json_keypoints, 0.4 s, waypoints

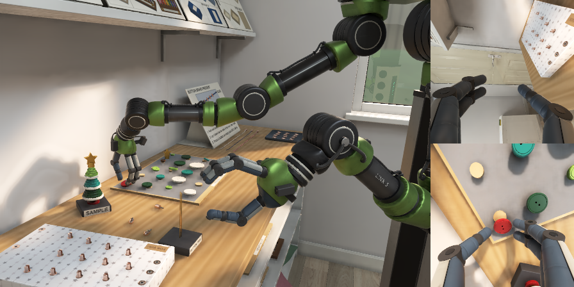R 792 -198 835, 0 0 -100, -79 61 0, 36, tips 0 -27 145, 12 26 146, -12 26 146. L 507 337 1018, 96 26 -13, -13 -3 -99, 53, tips 0 35 145, 12 -35 146, -12 -35 146. Base. Camera 512 907 1265, -1 -96 -26, -100 0 4
{"right": {"points": [792.5, -197.3, 955.2, 814.1, -214.9, 835.3, 770.2, -180.8, 835.2], "thumb": [0.0, -26.9, 145.3], "index": [11.5, 25.8, 146.2], "middle": [-11.5, 25.8, 146.2]}, "left": {"points": [391.9, 305.9, 1033.1, 502.1, 335.7, 981.3, 511.3, 338.1, 1053.7], "thumb": [0.0, 35.4, 145.3], "index": [11.5, -34.7, 146.4], "middle": [-11.5, -34.7, 146.4]}, "base": [0.0, 0.0, 0.000]}

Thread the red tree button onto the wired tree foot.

{"right": {"points": [792.5, -197.1, 938.4, 814.3, -214.7, 818.4, 770.5, -180.5, 818.3], "thumb": [0.0, -27.0, 145.2], "index": [11.5, 25.9, 146.2], "middle": [-11.5, 25.9, 146.2]}, "left": {"points": [391.7, 305.9, 1033.1, 501.9, 335.7, 981.2, 511.1, 338.1, 1053.8], "thumb": [0.0, 35.8, 145.3], "index": [11.5, -34.3, 146.2], "middle": [-11.5, -34.3, 146.2]}, "base": [0.1, -0.1, 0.000]}
